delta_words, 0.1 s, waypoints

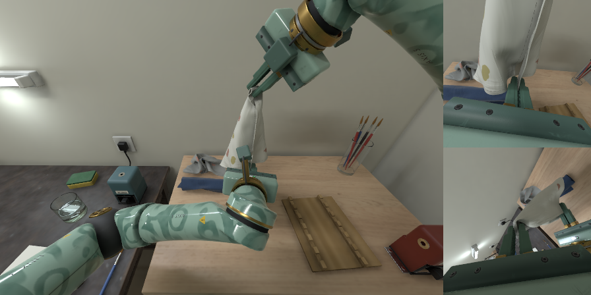R 72 101 351, -41 75 52, 56 66 -50, 9. L 80 312 334, 20 34 92, 98 1 -21, 2. Base. Head 0 36. Camera 1308, 0 59 81, 100 0 0

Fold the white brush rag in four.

R right 6 up 2 near 3 tipaway 2 ccw 8 tipright 6 close 3 L left 17 up 7 near 3 tipnear 2 cw 4 tipleft 5 open 1 B500500500 E500505
